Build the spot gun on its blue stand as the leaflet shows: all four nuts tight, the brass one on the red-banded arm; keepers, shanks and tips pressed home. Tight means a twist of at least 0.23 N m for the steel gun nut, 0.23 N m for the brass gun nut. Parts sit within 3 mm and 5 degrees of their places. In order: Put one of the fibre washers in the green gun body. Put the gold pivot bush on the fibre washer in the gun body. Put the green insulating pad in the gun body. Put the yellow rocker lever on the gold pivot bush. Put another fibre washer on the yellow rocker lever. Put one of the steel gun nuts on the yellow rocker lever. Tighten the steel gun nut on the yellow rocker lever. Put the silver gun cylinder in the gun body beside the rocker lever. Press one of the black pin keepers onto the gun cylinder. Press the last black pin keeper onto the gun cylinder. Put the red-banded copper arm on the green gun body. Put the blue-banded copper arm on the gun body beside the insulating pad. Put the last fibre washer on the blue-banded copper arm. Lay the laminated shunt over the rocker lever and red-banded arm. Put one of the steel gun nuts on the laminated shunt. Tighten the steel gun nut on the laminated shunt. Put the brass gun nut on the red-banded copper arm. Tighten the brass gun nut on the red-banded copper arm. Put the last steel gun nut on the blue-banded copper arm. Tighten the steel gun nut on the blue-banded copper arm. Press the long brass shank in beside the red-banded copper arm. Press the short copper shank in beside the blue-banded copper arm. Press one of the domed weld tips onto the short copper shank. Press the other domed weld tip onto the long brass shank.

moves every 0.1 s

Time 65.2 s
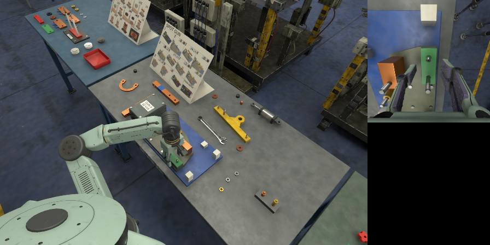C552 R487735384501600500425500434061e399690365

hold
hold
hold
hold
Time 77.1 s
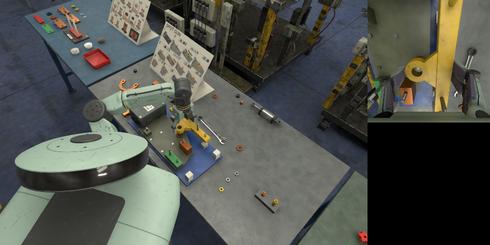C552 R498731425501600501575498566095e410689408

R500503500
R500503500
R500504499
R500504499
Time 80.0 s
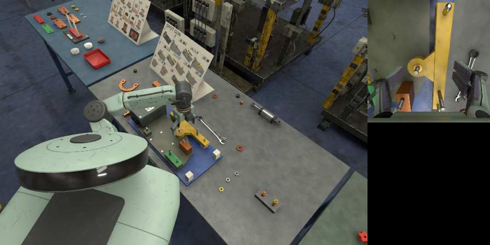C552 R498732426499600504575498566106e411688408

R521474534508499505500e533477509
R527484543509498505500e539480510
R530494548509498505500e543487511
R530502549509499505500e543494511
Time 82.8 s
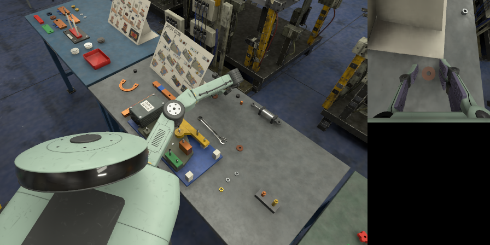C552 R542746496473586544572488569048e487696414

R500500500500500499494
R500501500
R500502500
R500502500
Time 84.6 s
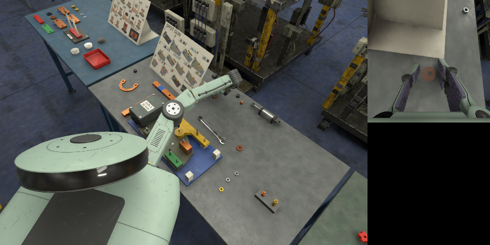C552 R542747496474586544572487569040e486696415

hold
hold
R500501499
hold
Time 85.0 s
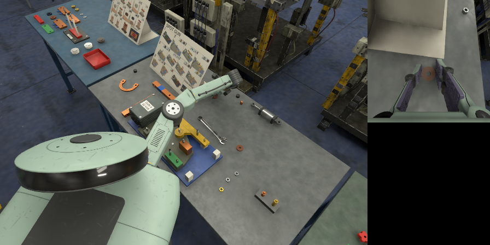C552 R542746496474586544572487569031e486696415

R500501500500501500500
hold
R500499499500500500500
R501493492
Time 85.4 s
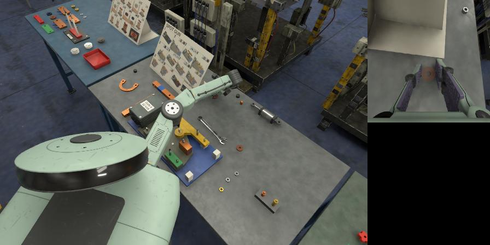C552 R542746495474586544572487568031e485696415

R502486483
R502487471
R503495463
R503501463
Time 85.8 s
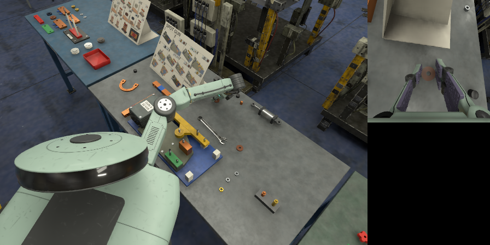C552 R543742482474585545572486568031e478692416

R503503467e490493501
R502504473
R501506478
R501508485
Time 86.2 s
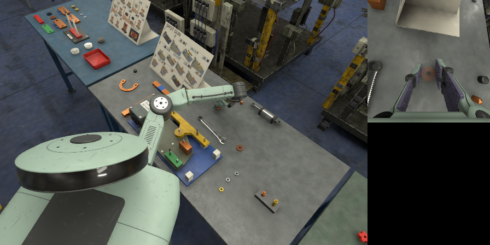C552 R544744471474586545572486568031e474690417

R501509492
R501507497
hold
hold
R500500500
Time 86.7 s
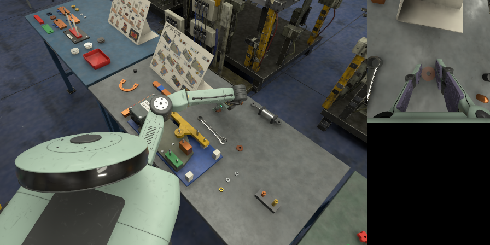C552 R545746470474586544572487568031e474692417

R500500500500500500517
hold
hold
hold
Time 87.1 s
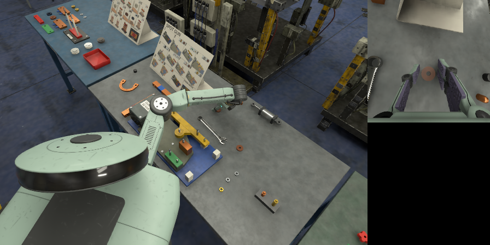C552 R545746470474586544572487568046e474692417

hold
hold
R500499500
R500491500497499498500
R501483499493498495500
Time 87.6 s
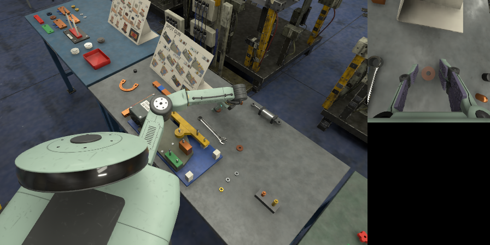C552 R545746470474586544572487568048e474691417

R501483499487496490500
R501486499482494487500
R501488500479494486500
R502488499478494485500
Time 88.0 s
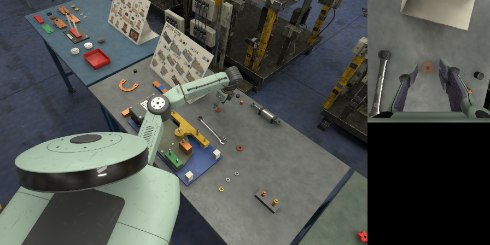C552 R545738469489598518564493576048e472692418

R502493499483495489500e504503500
R502499500490497494500
R502500500495498497500
hold
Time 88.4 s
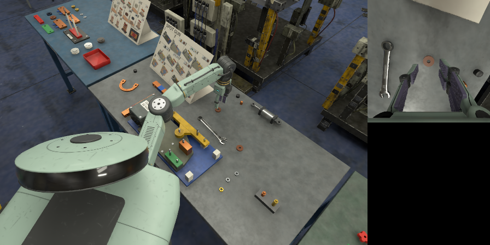C552 R546736469500600500559500581048e474694418

hold
R500510500
R500519500
R500522500501501500500
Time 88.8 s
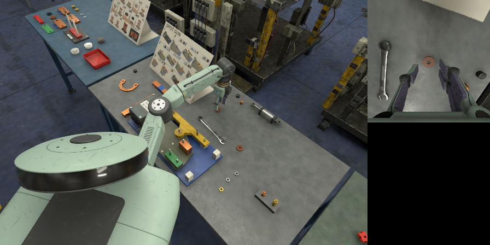C552 R546740469500600500559500581048e473696418

R500519500
R500515499
R500511500
R500506500
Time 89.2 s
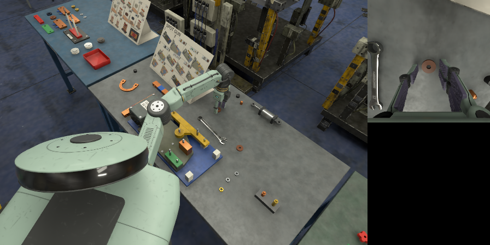C552 R546747469500600501560499580048e471700419

hold
hold
hold
R500500500500500501474
hold
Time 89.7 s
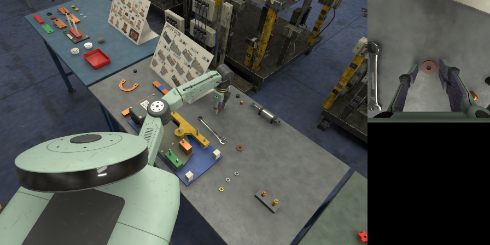C552 R546748469500600501560500580047e472700419

hold
hold
hold
hold
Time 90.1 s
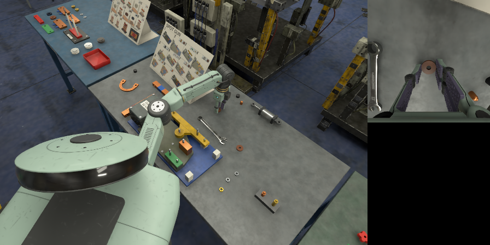C552 R546748469499600501560500580032e472700419

hold
hold
R497495497
R491486492e484491501
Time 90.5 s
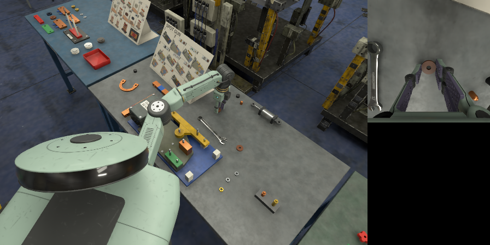C552 R546747468499600501560500580032e471699419

R482479485e471487502
R472477476e460488503
R466478470e452491501
R461478466e448490498
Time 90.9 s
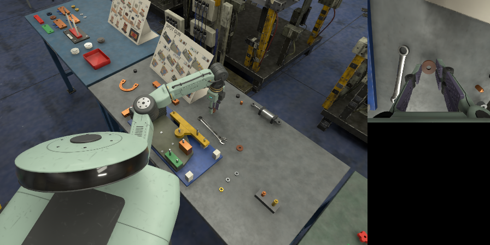C552 R535738459500600502560498580032e455694420

R459479464e449480493
R460480463e452478489
R458480462e452483487
R458480463498499500500e455489486
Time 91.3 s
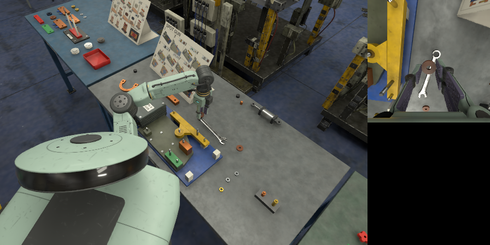C552 R518729443500600502560498580032e433687416

R458481463
R461484464
R464489467e464496483
R467494471499500501500e466486478
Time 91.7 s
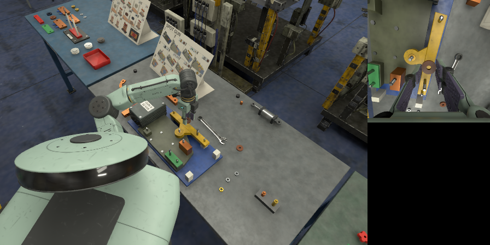C552 R503723429501600502559498581032e415684409

R474502478e472485479
R485511487e483498489
R494513494e492505497
Re497502499
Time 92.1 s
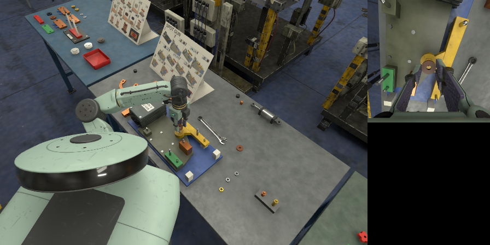C552 R493726421500600501559499581032e406682403

R500501500
hold
hold
R500501500
R500503500
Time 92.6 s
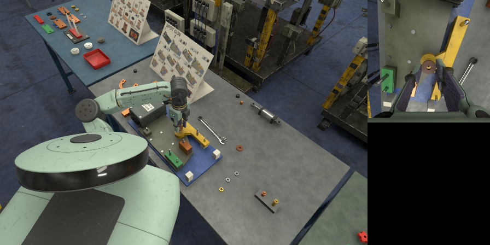C552 R493726421500600501559500581032e406682403

R500505500
R500506500
R500506500
R500506500
